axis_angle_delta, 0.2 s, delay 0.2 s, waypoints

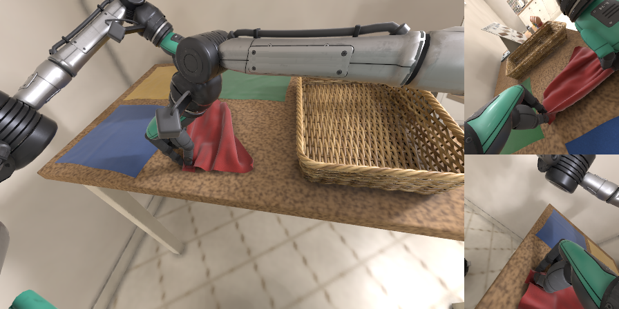R 427 262 815, -1 0 -100, -14 99 0, 0, tips 14 33 124, 17 47 124, 7 45 63, -10 43 56, -22 42 51. L 629 311 854, 0 0 -100, -15 99 0, 0, tips 15 -40 126, 18 -54 126, 7 -45 63, -10 -43 56, -22 -42 51. Base. Head 22 28. Camera 242 35 1096, 59 33 -74, 35 -93 -14

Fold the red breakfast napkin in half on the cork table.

right position: 0.1 -0.4 -0.3; rotation: 0.99 -0.12 -0.01 0.7; thumb: 0.1 1.2 -0.3; index: 0.2 -1.1 -0.5; middle: 0.0 -0.1 0.1; ring: 0.0 0.0 0.0; little: 0.0 0.0 0.0
left position: 0.0 0.0 0.0; rotation: -0.96 -0.27 0.11 0.4; gripper: 0.1; thumb: 0.1 -1.8 -0.6; index: 0.1 1.6 -0.6; middle: 0.0 0.0 0.1; ring: 0.0 0.0 0.0; little: 0.0 0.0 0.0
base: 0.0 0.0 0.0
head: -0.1 0.0
